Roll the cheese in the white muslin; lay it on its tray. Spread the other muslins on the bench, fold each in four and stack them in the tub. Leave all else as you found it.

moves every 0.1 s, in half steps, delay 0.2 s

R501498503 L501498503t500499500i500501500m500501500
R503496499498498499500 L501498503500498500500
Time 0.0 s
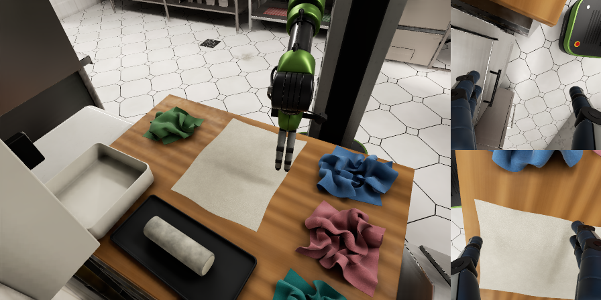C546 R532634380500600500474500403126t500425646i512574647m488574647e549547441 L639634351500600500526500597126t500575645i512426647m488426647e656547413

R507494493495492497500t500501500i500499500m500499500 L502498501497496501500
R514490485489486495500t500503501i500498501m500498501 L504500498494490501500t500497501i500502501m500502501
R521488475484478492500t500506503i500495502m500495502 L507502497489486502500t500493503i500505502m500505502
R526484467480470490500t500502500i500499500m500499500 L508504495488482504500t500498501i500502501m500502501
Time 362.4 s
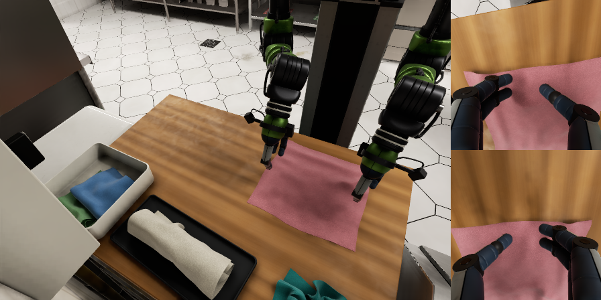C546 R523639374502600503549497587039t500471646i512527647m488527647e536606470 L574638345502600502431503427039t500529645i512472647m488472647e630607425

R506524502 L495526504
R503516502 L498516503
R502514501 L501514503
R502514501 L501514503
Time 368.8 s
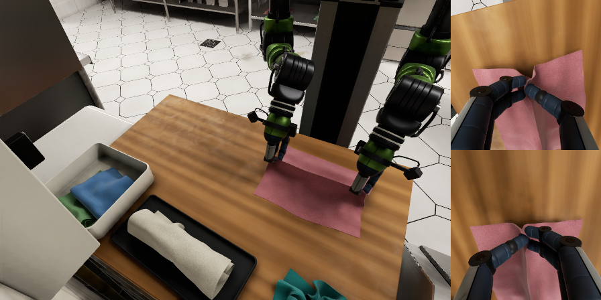C546 R524637373499600497552503585000t500495641i512507644m488507644e536606473 L572637345500600498426499432000t500507642i512492645m488493644e631607427

R481426526490518501500 L459424490493534500500
R479430529488522500500 L452428490493536500500
R478436531488524500500 L445434489494540498500
R481442533487526499500 L440442490494542498500
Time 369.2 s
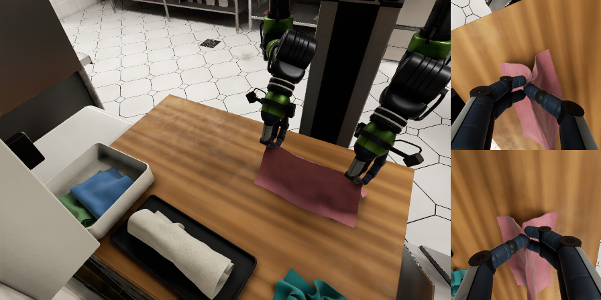C546 R522625376497600491559509580000t500495641i512506644m488507644e536607474 L567625344498600494417495445000t500507642i512492645m488493644e628607422

R483450537485530497500 L433450490495542497500
R488458540486532496500 L427458491495540497500
R492464542484534495500 L423464491496536495500
R495470544485534493500 L422468492498536496500
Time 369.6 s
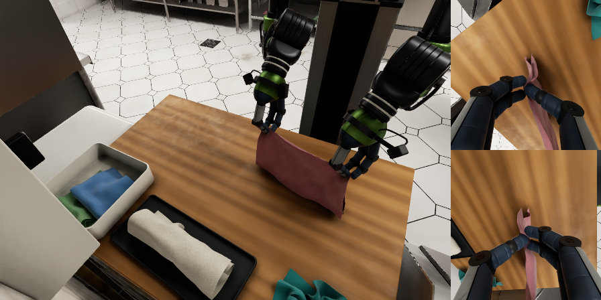C546 R519616380496599484571514569000t500495641i512506644m488507644e536607476 L557616342498600491406495465000t500507642i512492645m488493644e621605413

R498472544485534493500 L419472493498534496500
R500476545487536491500 L418474498498534496500
R502478544487536491500 L417478499498534496500
R507484545486538489500 L417482504496536495500
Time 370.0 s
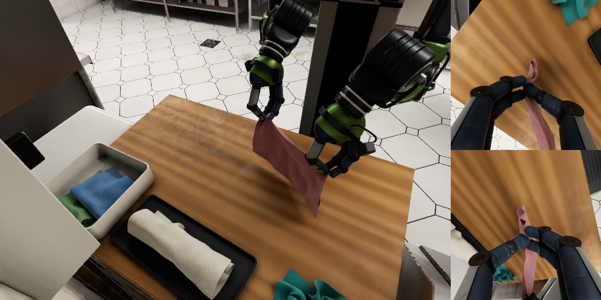C546 R518612387496597477583516554000t500495641i512506644m488506644e537607481 L545612340499599490401497484000t500506642i512492645m488493644e612602405

R511488543485538486500 L416486508496536495500
R517492540486540484500 L418490514496538495500
R525498535487540482500 L420496520498540496500
R534502529487542482500 L424500522498542496500
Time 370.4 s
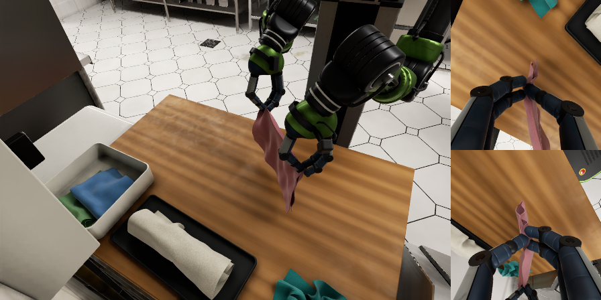C546 R518609393497595470593514535000t500495641i512506644m488506644e537607487 L531609340500599488400500503000t500506641i512492645m488493644e603597399

R541506524487540480500 L424504525496542495500
R545508519488540478500 L425506528496542495500
R540512516491538477500 L426512533497538493500
R529518514493536477500 L430518536499536494500
